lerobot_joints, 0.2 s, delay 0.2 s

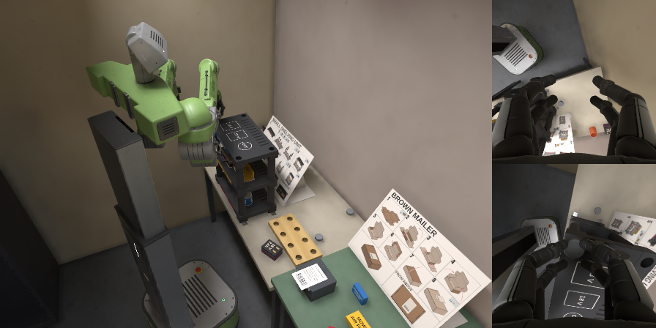R joints -51 42 56 16 63 -151 115, 440 246 1154, 0 0 -100, 100 -2 0, 16, tips 18 -16 146, 18 16 147, -18 18 146, -18 -18 146. L joints 49 0 87 29 112 157 -64, 381 550 1090, 0 0 -100, 60 80 0, 55, tips 18 36 147, 18 -35 147, -18 -35 146, -18 36 147. Torso joints 796. Base. Camera -372 -1020 2022, 49 61 -62, 77 -64 -3
{"right_j1.pos": -50.9, "right_j2.pos": 41.6, "right_j3.pos": 56.3, "right_j4.pos": 16.1, "right_j5.pos": 62.6, "right_j6.pos": -151.0, "right_j7.pos": 114.8, "right_grip.pos": 13, "right_thumb_x.pos": 18.3, "right_thumb_y.pos": -16.2, "right_thumb_z.pos": 146.4, "right_index_x.pos": 18.4, "right_index_y.pos": 16.2, "right_index_z.pos": 146.7, "right_middle_x.pos": -18.4, "right_middle_y.pos": 18.3, "right_middle_z.pos": 146.3, "right_ring_x.pos": -18.4, "right_ring_y.pos": -18.5, "right_ring_z.pos": 146.3, "left_j1.pos": 49.5, "left_j2.pos": -0.3, "left_j3.pos": 87.3, "left_j4.pos": 29.4, "left_j5.pos": 112.2, "left_j6.pos": 156.9, "left_j7.pos": -64.4, "left_grip.pos": 44, "left_thumb_x.pos": 18.3, "left_thumb_y.pos": 35.7, "left_thumb_z.pos": 146.8, "left_index_x.pos": 18.4, "left_index_y.pos": -35.3, "left_index_z.pos": 146.7, "left_middle_x.pos": -18.4, "left_middle_y.pos": -35.2, "left_middle_z.pos": 146.3, "left_ring_x.pos": -18.4, "left_ring_y.pos": 35.8, "left_ring_z.pos": 146.6, "t1.pos": 795.9, "forward.pos": 0.0, "left.pos": 0.0, "turn_left.pos": 0.0}

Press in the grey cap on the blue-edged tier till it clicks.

{"right_j1.pos": -50.9, "right_j2.pos": 40.6, "right_j3.pos": 55.7, "right_j4.pos": 17.4, "right_j5.pos": 61.8, "right_j6.pos": -150.0, "right_j7.pos": 114.0, "right_grip.pos": 2, "right_thumb_x.pos": 18.3, "right_thumb_y.pos": -9.7, "right_thumb_z.pos": 146.4, "right_index_x.pos": 18.4, "right_index_y.pos": 8.3, "right_index_z.pos": 146.7, "right_middle_x.pos": -18.4, "right_middle_y.pos": 12.0, "right_middle_z.pos": 146.3, "right_ring_x.pos": -18.4, "right_ring_y.pos": -12.2, "right_ring_z.pos": 146.3, "left_j1.pos": 49.5, "left_j2.pos": -0.3, "left_j3.pos": 87.2, "left_j4.pos": 29.4, "left_j5.pos": 112.2, "left_j6.pos": 156.9, "left_j7.pos": -64.4, "left_grip.pos": 44, "left_thumb_x.pos": 18.3, "left_thumb_y.pos": 35.6, "left_thumb_z.pos": 146.8, "left_index_x.pos": 18.4, "left_index_y.pos": -35.6, "left_index_z.pos": 146.7, "left_middle_x.pos": -18.4, "left_middle_y.pos": -35.5, "left_middle_z.pos": 146.4, "left_ring_x.pos": -18.4, "left_ring_y.pos": 36.1, "left_ring_z.pos": 147.0, "t1.pos": 795.9, "forward.pos": 0.0, "left.pos": 0.0, "turn_left.pos": 0.0}
